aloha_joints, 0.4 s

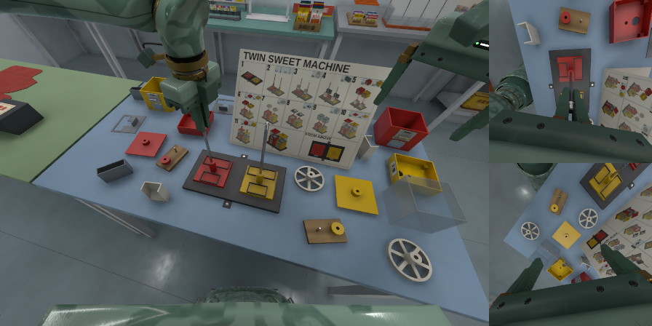R joints 130 62 -92 116 -116 132 -124, 419 -289 303, -1 1 -100, 75 67 0, 110. L joints 131 24 -115 99 -91 90 98, 492 97 214, 0 1 -100, 85 -52 0, 7. Torso joints 249. Base. Head 0 54. Camera 176 0 494, 59 0 -81, 0 -100 0
[2.292, 0.413, -2.005, 1.735, -1.589, 1.570, 1.713, 0.07, 2.269, 1.083, -1.608, 2.016, -2.017, 2.304, -2.162, 1.00, 0.249, 0.000, 0.000, 0.000, 0.001, 0.941]

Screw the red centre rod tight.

[2.285, 0.409, -2.001, 1.717, -1.592, 1.582, 0.732, 0.00, 2.266, 1.082, -1.610, 2.011, -2.018, 2.302, -2.165, 1.00, 0.249, 0.000, 0.000, 0.000, 0.001, 0.941]
